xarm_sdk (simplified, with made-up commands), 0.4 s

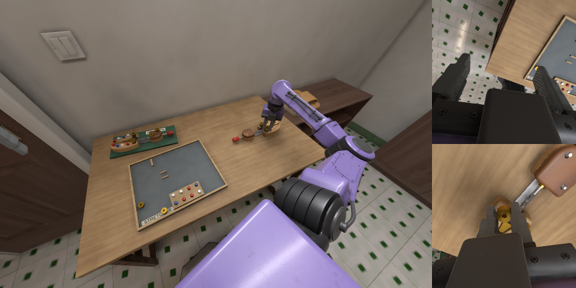R 384 -622 77, 0 1 -100, 84 54 0, 22. L 600 240 317, 0 0 -100, 0 -100 0, 94. Base. Head -39 49. Camera 111 -50 597, 51 -41 -75, -63 -78 0
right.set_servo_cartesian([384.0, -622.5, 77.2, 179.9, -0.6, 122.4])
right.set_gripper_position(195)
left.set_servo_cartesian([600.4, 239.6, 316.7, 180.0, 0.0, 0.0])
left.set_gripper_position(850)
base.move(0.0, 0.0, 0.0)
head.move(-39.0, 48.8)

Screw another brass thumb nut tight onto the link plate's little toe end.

right.set_servo_cartesian([383.3, -629.7, 69.0, 180.0, 0.1, 122.7])
right.set_gripper_position(0)
left.set_servo_cartesian([600.4, 240.1, 316.5, 180.0, 0.0, 0.0])
base.move(0.0, 0.1, 0.0)
